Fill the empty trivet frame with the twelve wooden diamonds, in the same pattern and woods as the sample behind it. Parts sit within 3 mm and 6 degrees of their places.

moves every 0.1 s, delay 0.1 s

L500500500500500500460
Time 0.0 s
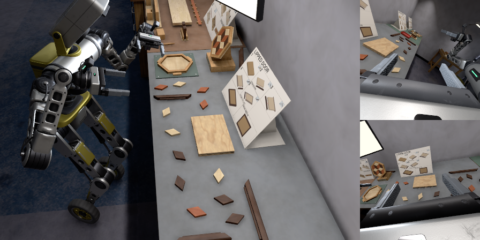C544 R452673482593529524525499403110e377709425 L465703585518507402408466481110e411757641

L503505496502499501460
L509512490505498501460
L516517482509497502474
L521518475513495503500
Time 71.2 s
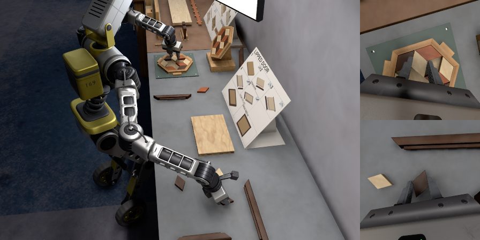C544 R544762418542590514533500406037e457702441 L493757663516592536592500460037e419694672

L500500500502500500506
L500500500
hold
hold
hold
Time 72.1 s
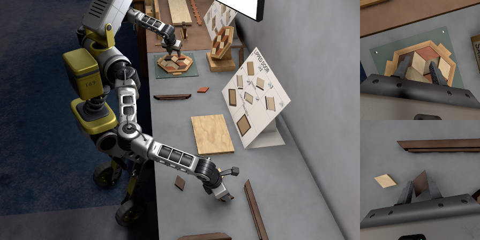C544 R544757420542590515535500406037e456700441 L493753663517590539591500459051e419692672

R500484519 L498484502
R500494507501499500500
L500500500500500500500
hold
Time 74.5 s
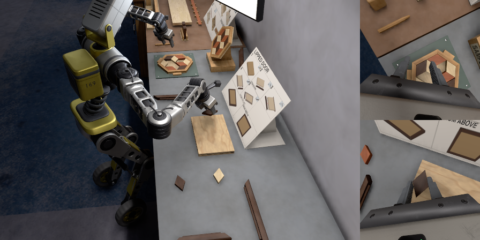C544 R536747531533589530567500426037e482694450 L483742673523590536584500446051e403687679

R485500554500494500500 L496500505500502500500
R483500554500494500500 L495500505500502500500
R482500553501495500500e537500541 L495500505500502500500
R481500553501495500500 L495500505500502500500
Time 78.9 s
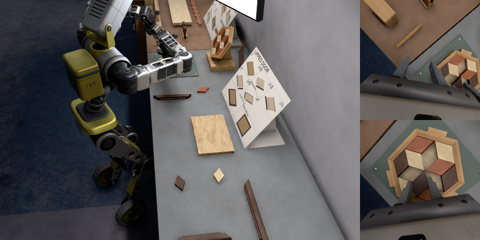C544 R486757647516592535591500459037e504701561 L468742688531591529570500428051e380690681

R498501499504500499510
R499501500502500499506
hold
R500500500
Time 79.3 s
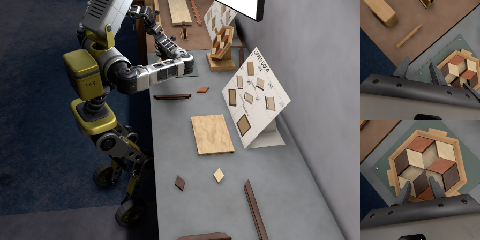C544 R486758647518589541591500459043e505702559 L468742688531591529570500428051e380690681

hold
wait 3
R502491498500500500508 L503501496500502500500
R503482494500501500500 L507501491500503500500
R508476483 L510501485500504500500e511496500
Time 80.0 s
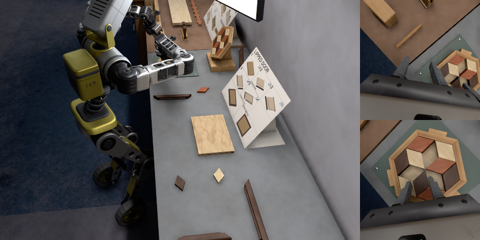C544 R486756646518589541591500459043e506701558 L469742688531591529569500428051e380690681

R512476473500501500500 L513501481500505500500
R518484463500502500500 L516500478500505500500
R521493457 L517501476500505500500
R522498453499502501500 L517501475500505500500
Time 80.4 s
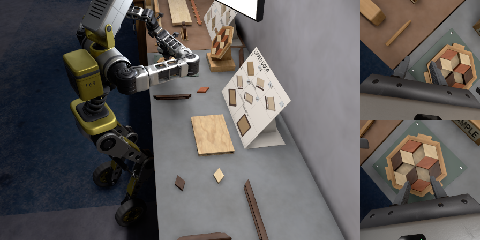C544 R491747635520589541590500457051e512697548 L474743680533591527564500423051e386689681

R522500450e517495450 L517501475500506500500
R523501449499501500500 L517501475500506500500
R523501449500502500500 L517501475500505500500
R522501449 L517501475500505499500e521495496
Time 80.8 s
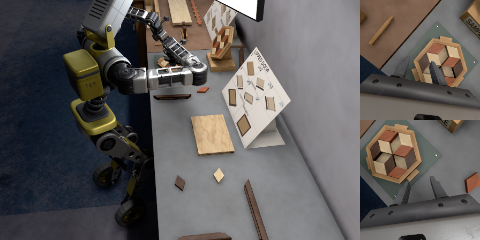C544 R500747614520589540590500456051e520695526 L481743669535591524557500418051e395689680

R522501448499501500500 L517501475500505499500e520496496
R521501448499502500500 L517500475500505500500e522499495
R520501449 L517502475500506500500e522500494
R520501449499502501500 L517501475500506500500
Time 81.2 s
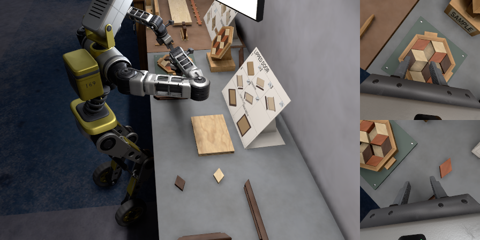C544 R509747591521589540588500453051e519695500 L489743657537590522551500414051e404688678

R520500448 L517500475500505500500
R519500448500501500500 L517501475500505500500
R518500448500502500500 L517501475500505500500
R517500448499502500500 L517501475500506499500
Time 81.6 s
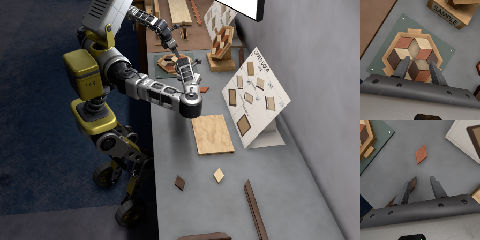C544 R518747568521589539587500451051e509695475 L496744646538590519543500410051e414688675

R517501447 L517501475500506499500
R516501447500501500500 L517501475500505500500
R515500447500502500500 L517501475500505500500
R514500447499502500500e457500472 L517501475500506500500e521498486
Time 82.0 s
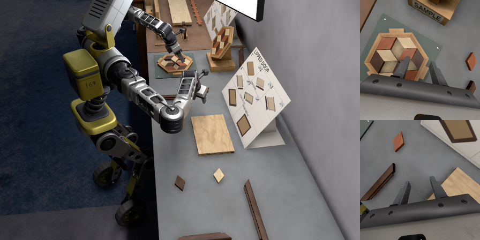C544 R524747545522590539586500449051e490694455 L503744635540590516536500407051e424689670

R514500447499502500500 L517501475500506500500
R514500446 L518500475500505499500
R513500445500501500500 L517501475500505499500
R511500446499502500500e467501488 L517501475500505500500
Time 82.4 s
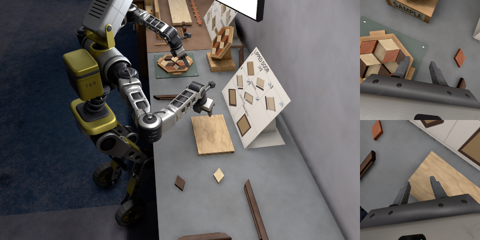C544 R530747521523590538585500447051e472694445 L511745624541590512528500404051e433689663

R511501446499502500500e472503492 L517501475500506500500
R511501446e477503495 L517501475500506499500
R510500446500501500500e480502496 L517501475500505499500
R509500446499502500500e483502497 L517501475499505500500
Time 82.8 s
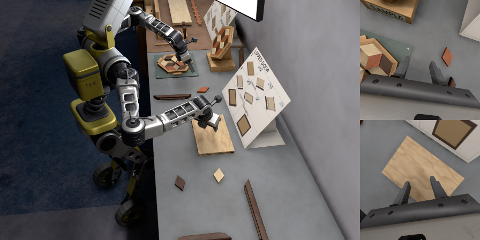C544 R535747497524590537584500445051e459695441 L518745613543590509520500402051e440690655

R509501445499502500500e488502498 L517501474499506500500
R509502446e492502499 L517501475500505500500
R508505446500501500500e498504500 L517501475500505500500
R508513449500502500500e500504500 L516501477500506499500
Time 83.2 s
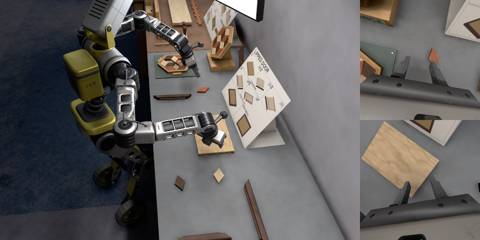C544 R538747473525590536582500443051e453696441 L525746602543590505512500401051e447691646

R507520454499502500500e505505501 L514503479500506499500
R506520463499502500500 L512512483500505500500
R504517471 L509522486500505500500
R503516480499501500500 L506529491500505499500
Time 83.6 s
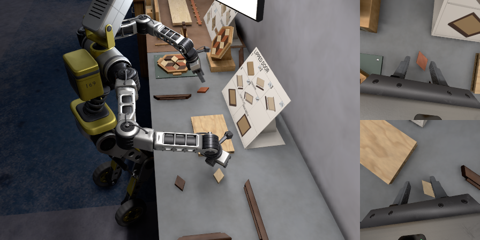C544 R541754453526590536581500441051e455698441 L532748592543590501503500400051e452693637

R502514488499501500500 L504527494500504499500
R501513494 L501522497
R500510498500501500500 L500516499500501500500
R500505500 L500509500
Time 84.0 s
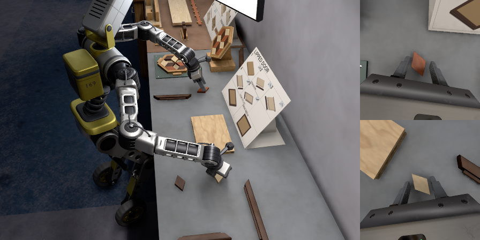C544 R541761447526590535580500440051e457699441 L533760589544590499498500400051e453700634

hold
hold
hold
R500500500500500500483 L500500500500500500483
hold
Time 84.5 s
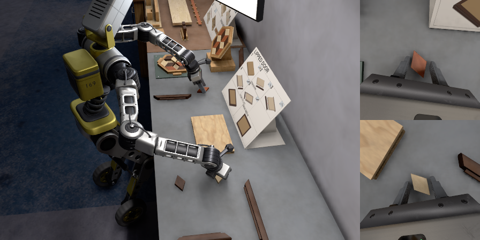C544 R541762447526590535580500440051e457699441 L533762589544590499497500400051e453701634

hold
L500500500500500500494
hold
hold
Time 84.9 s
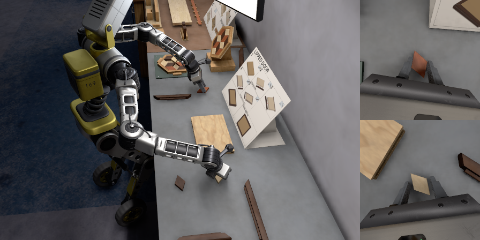C544 R541762447526590535580500440051e457699441 L533762589544590499497500400037e453701634

hold
R500500500500500500494
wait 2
R500491503 L499491501500501500500
R500482507500499500500 L498482503
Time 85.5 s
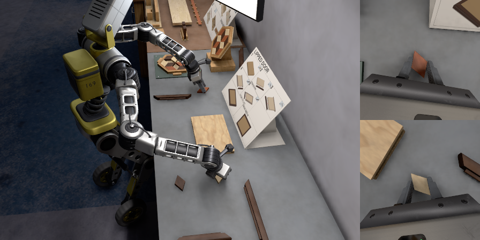C544 R541762447526590535580500440037e457699441 L533762589544590499497500400037e453701634

R498476517e493497499 L496476508500502500500
R497475528500499500500 L494475513500503500500
R496475538500498500500 L491475517500503500500
R495479545500498500500 L489476520500503500500
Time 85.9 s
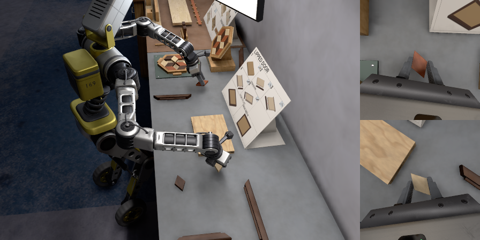C544 R541751456526590535581500441037e455698441 L531751593544590497494500400037e451696638

R495488550500498500500e501496500 L489478522500503500500
R495496552e506500501 L489481522500503500500
R495500553501498500500e508499501 L488489522500503501500
R494500553e512498502 L488497523500503501500
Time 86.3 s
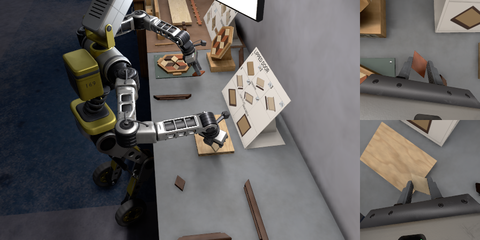C544 R539747478525590535582500443037e455696441 L526742603544590495489500401037e446691648

R493500553500498500500e515498503 L488500524500503500500
R493500552500498500500e519498504 L488501523500503500500
R492500552e523498505 L488500523500503500500
R492500552501498500500e526499507 L488500523500503500500
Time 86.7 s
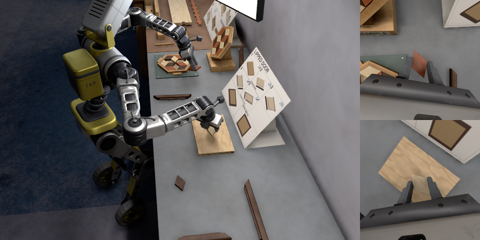C544 R536747501524590536584500445037e462695442 L521742613543590493485500401037e439691657

R491500552 L488500524500503500500
R490500552500498500500 L488501523500503501500
R490500552 L488501523500503501500
R490499552500498500500 L487500523500503500500
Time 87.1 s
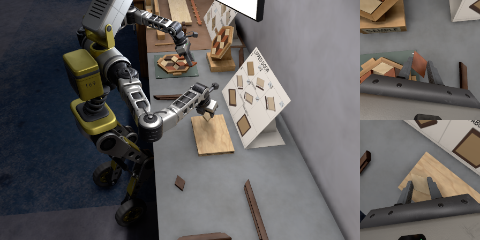C544 R533747524523590537585499448037e474694446 L516742624543590491480500402037e431692664

R489499552 L487500524500503500500
R488500551501499500500 L488500524500503500500
R487500551501498500500 L488500523500503500500
R486500551 L488500523500503500500
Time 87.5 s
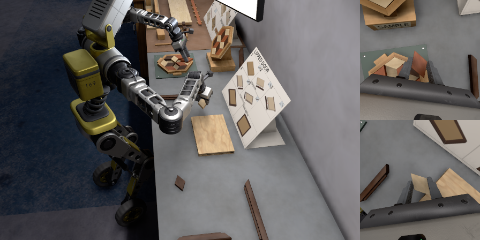C544 R528747547522590537586500449037e492695456 L511742634543590489475500403037e423693670

R486500551500499500500e537500542 L488500523500503500500
R485500550500498500500e534498546 L488500523500503501500
R484499550500498500500 L487500523500504501500
R484500550 L487501524500503500500
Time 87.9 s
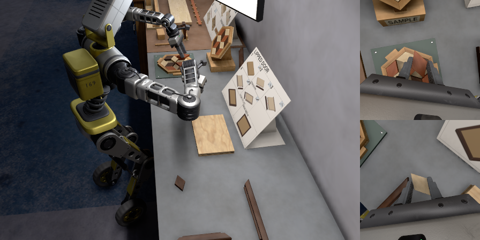C544 R522747570521590538588500452037e508695474 L505742644542590487471500404037e415693674

R483499550500498500500 L488500524500503500500
R482500549 L488500523500503500500
R482500549501498500500e511498555 L488500523500503500500
R482500550 L488500524500503500500e484499506
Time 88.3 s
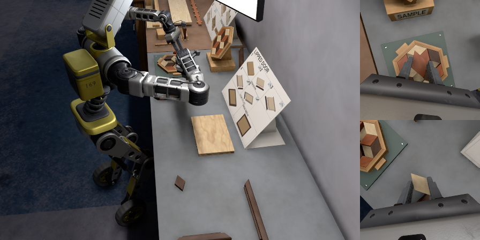C544 R515747592520590538589500454037e518696498 L500742655541590485466500406037e408695677

R481499549501498500500 L488500524500503500500e485498504
R481500549500498500500 L488500523500503500500
R480500549 L487500523500503500500
R480501548501499500500 L487500523500503500500
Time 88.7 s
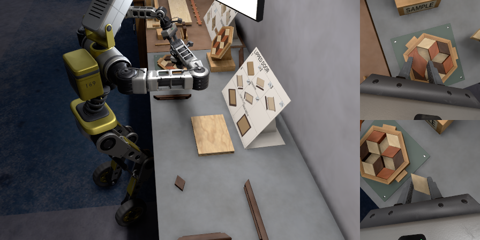C544 R507747614519590538590500456037e520695521 L495742665541590483462500408037e401694679

R480505547501498500500 L488500523500503500500
R481509544501498500500 L488500523500503500500
R484512539500498500500 L488500523500503500500
R487513533500498500500 L487500524500503501500
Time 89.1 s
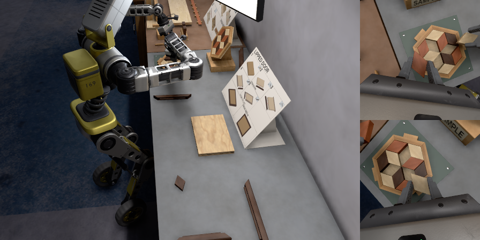C544 R499750634518590539591500458037e515697543 L490742676540590481457500410037e396695680

R490512523 L488500524500503500500
R494510514501499500500 L488500523500503500500
R498505506 L488500523500503500500
L488500522500503500500
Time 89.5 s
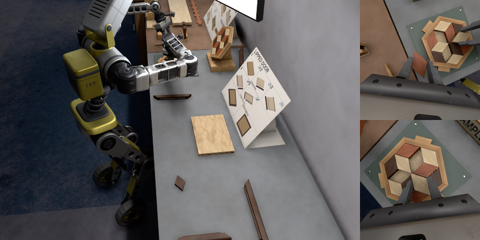C544 R495754643517590540592500460037e509700553 L484742686539590479453500412037e393696681

L489500520500503500500
L491500517500503500500
L493500513
L495500509500501501500
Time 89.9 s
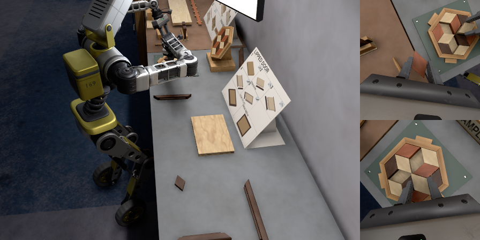C544 R495755643517590540592500460037e509701553 L480742694538590477449500414037e392697681

hold
hold
hold
R501501500493500502500
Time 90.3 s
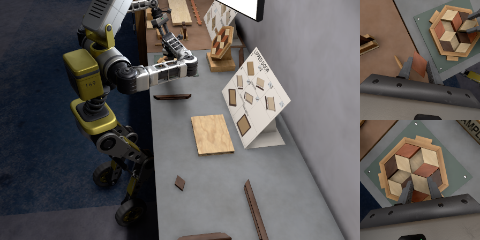C544 R495755643517590540592500460037e509701553 L479742696537590477449499414037e392696681

R501502500487500505500
R500502500490500504500
R500502500
R500501502 L500500500
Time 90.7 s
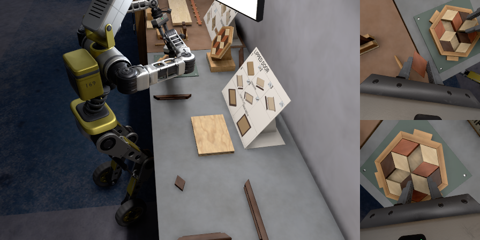C544 R495755643513595528592500460037e507700558 L479742696537590477449499414037e392696681

R499501503
R499503502502500499500
R499504500505500498500
R500504499507500497500
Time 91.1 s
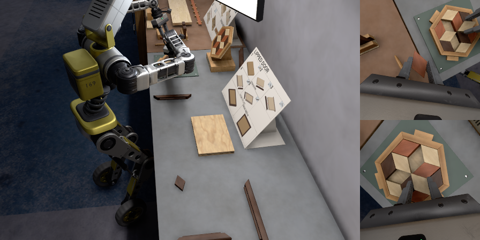C544 R495756644514594530592499460037e506700558 L479742696537590477449499414037e392696681

R500504498508500497490
R500503497506500498500
R500501498504500499510
R500500499502500499506
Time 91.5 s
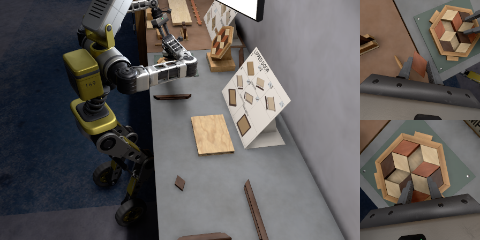C544 R495758643517590539592500460038e509702554 L479742696537590477449499414037e392696681

hold
hold
hold
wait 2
Re499506501
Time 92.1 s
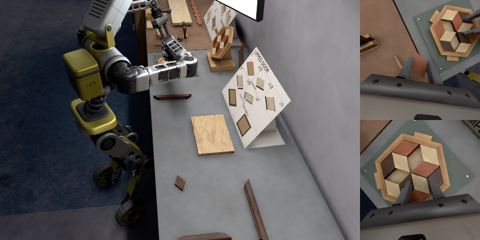C544 R495758643518590540592500460043e509702553 L479742696537590477449499414037e392696681

R500500501e498517499
Re495529499
Re493534497
Re490534499
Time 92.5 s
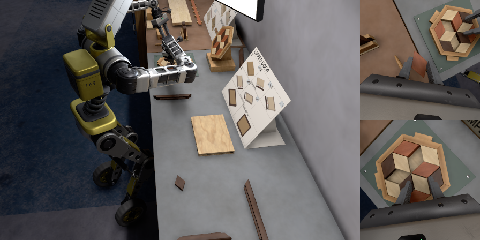C544 R495758643518590540592500460043e508709553 L479742696537590477449499414037e392697681

Re488532500
Re485531501
Re483530502
Re482527503
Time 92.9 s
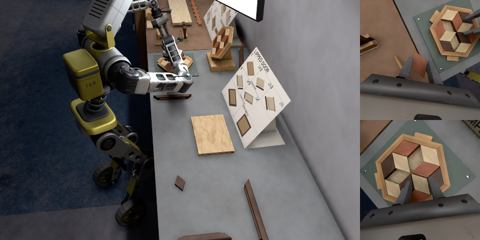C544 R495758643518590540592500460043e503723553 L479742696537590477449499414037e392697681

hold
Re495506501
R500500500
hold
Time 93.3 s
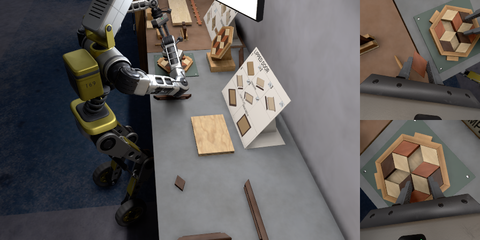C544 R495758643518590540592500460043e498731554 L479742696537590477449499414037e392697681

hold
hold
Re495506501
Re490511502
R500499499500500500508e490510502
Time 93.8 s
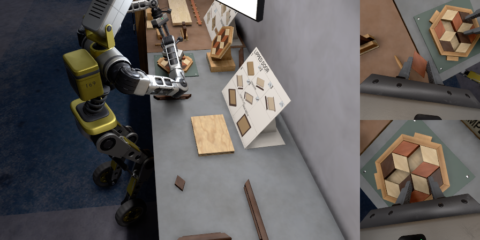C544 R495758643518590540592500460043e497732554 L479742696537590477449499414037e392697681

R501491498500503500500e499499502 L500500498500501499500
R503483494500506500500e509488501 L501501495
R509477485500509500500e516485494 L501502493500502500500
R515476474500511500500 L501502492500503500500
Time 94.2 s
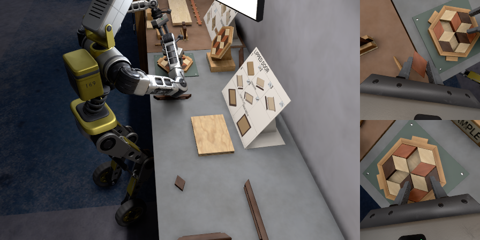C544 R496753641520590539589500454051e497732554 L479742695538590477448500415037e392697681

R520484465500512500500 L502501489500504500500
R522494458500513501500 L502501488500503500500
R524499454499513501500 L502501488500503500500
R525500452499512500500 L502501488500503500500
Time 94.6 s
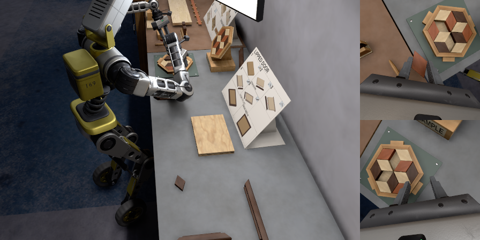C544 R505747624527590535579500438051e503731545 L480743690536590475443500418037e392697681

R525501451499512500500 L502502488500503500500
R524501450500513500500 L502502488500503500500
R523501450500513500500e504507460 L502501488500503500500
R522501450499512500500e502506460 L502501488500503500500
